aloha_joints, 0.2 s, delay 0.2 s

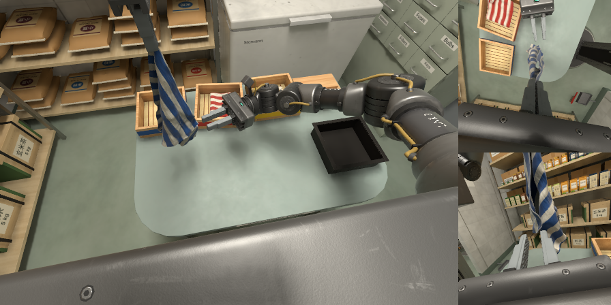R joints 63 30 -99 79 1 60 59, 488 -21 207, -33 94 6, 94 33 0, 22. L joints 136 6 -114 94 -68 44 86, 489 60 457, 0 0 -100, -100 2 0, 2. Torso joints 808. Camera 115 -12 687, 48 -9 -87, -18 -98 0
[2.379, 0.099, -1.986, 1.640, -1.189, 0.777, 1.506, 0.01, 1.105, 0.531, -1.725, 1.376, 0.017, 1.052, 1.026, 0.20, 0.808]

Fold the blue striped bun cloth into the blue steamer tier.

[2.388, 0.095, -1.989, 1.629, -1.194, 0.790, 1.497, 0.00, 1.091, 0.516, -1.718, 1.342, 0.021, 1.089, 1.028, 0.20, 0.808]
